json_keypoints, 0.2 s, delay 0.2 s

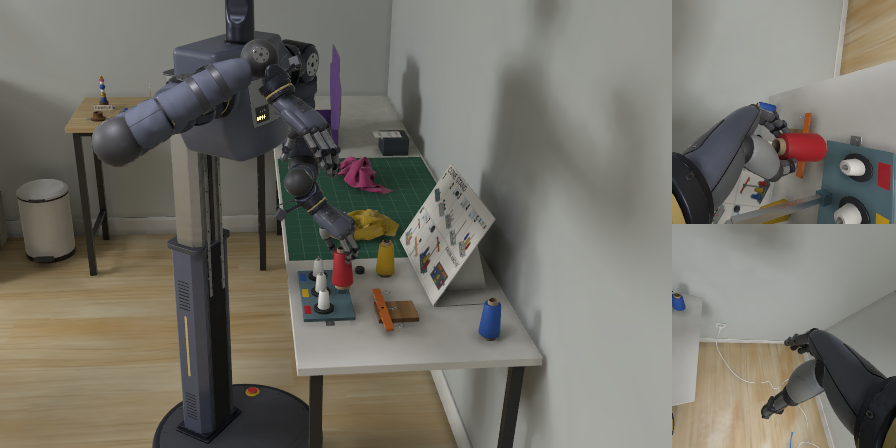R 439 -321 1359, 0 0 -100, 100 0 0, 96, tips 15 -12 123, 21 106 124, 4 106 125, -13 107 122, -28 104 102. L 332 31 968, 12 29 -95, -98 21 -5, 37, tips 15 -20 124, 24 -73 125, 6 -72 125, -10 -42 56, -22 -42 51. Base. Camera 1179 -1571 1903, -43 80 -42, 87 49 2
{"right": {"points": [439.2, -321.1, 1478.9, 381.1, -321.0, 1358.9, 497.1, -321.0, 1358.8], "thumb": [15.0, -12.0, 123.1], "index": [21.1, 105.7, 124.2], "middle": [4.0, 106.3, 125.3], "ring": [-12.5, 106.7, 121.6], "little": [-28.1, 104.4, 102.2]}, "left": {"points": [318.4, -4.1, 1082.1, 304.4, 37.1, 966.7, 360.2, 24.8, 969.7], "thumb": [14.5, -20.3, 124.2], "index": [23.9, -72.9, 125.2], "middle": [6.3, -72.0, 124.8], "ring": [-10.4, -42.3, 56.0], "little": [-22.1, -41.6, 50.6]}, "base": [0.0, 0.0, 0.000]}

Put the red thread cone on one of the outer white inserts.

{"right": {"points": [439.5, -321.0, 1478.9, 381.5, -320.9, 1358.9, 497.5, -320.9, 1358.9]}, "left": {"points": [272.9, -20.0, 1076.4, 262.7, 25.9, 963.9, 303.9, 14.7, 963.7], "thumb": [18.5, -55.2, 112.2], "index": [22.1, -54.2, 120.3], "middle": [5.7, -54.6, 118.7], "ring": [-10.6, -42.4, 55.9], "little": [-21.4, -40.8, 51.0]}}
